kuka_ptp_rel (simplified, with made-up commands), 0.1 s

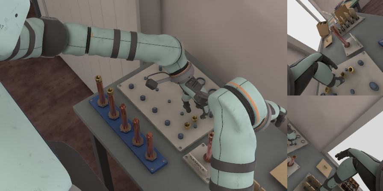R joints 31 13 -18 121 62 -142 86, 449 -131 269, 0 0 -100, 100 0 0, 81, tips 13 -10 103, 18 89 104, 3 90 105. L joints 45 29 -53 62 96 -55 -34, 510 102 41, 0 0 -100, -35 94 0, 17, tips 13 -19 104, 13 -59 105, 5 -37 62. Torso joints 377. Base. Camera 2 -404 998, 35 52 -78, 80 -61 -4

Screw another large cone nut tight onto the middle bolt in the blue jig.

R: PTP_REL {A1 0.01, A2 0.03, A3 0.01, A4 -0.03, A5 -0.01, A6 0.06, A7 -0.03}
L: PTP_REL {A1 0.32, A2 -1.16, A3 0.66, A4 -2.68, A5 2.19, A6 -1.40, A7 -4.02}
L: GRIP(16.9)
